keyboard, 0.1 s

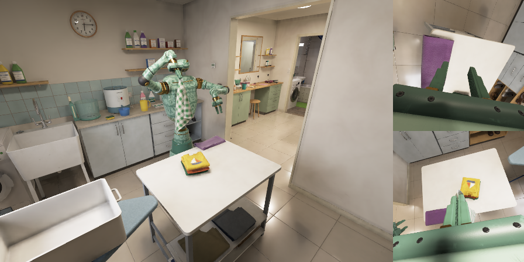R -130 170 1457, 41 74 -53, -79 0 -62, 2. L 223 549 1732, 26 90 -34, 57 -43 -70, 39. Base. Camera 1637, -1 40 92, 100 2 0

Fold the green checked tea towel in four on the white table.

R> x2 B 0 25 0.0
